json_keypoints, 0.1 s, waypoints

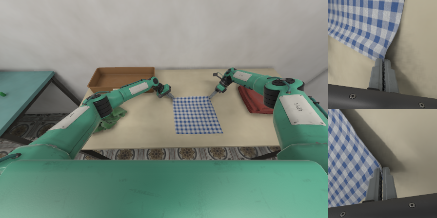R 705 -372 831, -19 46 -87, 77 -48 -42, 3. L 704 -66 825, -1 -71 -71, 1 71 -71, 2. Base. Head 0 55. Camera 129 -2 1485, 57 0 -82, 0 -100 0
{"right": {"points": [727.9, -426.8, 935.5, 695.6, -366.5, 836.2, 713.6, -377.8, 826.2]}, "left": {"points": [704.9, 18.6, 910.4, 704.4, -58.4, 817.6, 704.2, -73.9, 833.1]}, "base": [0.0, 0.0, 0.000], "head": [0.001, 0.958]}

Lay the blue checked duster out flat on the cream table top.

{"right": {"points": [728.7, -426.9, 935.1, 690.2, -363.0, 839.3, 719.2, -381.0, 823.1]}, "left": {"points": [705.1, 19.0, 909.9, 704.7, -52.7, 811.8, 704.1, -79.5, 838.7]}, "base": [-0.2, 0.5, 0.000]}
